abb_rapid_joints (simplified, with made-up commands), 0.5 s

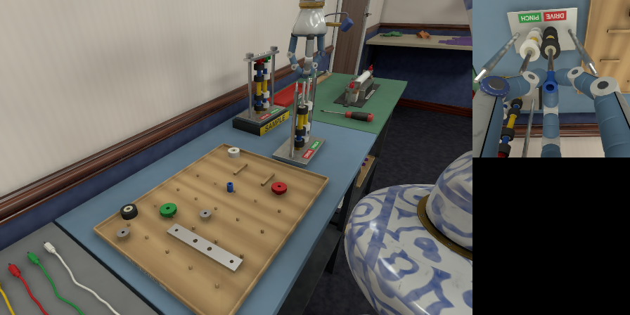R joints 10 26 -33 89 15 70 -103, 459 -263 1034, 0 0 -100, 52 85 0, 10, tips 0 -14 146, 11 6 146, -12 6 146. Torso joints 515. Base. Camera 184 442 1220, 50 -69 -52, -82 -57 -4
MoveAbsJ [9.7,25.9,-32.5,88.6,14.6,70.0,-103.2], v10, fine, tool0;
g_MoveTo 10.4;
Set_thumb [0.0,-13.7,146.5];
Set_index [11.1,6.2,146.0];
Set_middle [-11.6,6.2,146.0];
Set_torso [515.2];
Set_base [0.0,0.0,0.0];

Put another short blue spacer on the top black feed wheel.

MoveAbsJ [10.6,28.5,-31.0,93.4,16.1,62.9,-104.3], v100, fine, tool0;
g_MoveTo 0.0;
Set_thumb [0.0,-4.7,141.6];
Set_index [2.9,-0.4,141.0];
Set_middle [-3.3,-0.3,141.0];
Set_base [-0.1,-0.1,0.0];
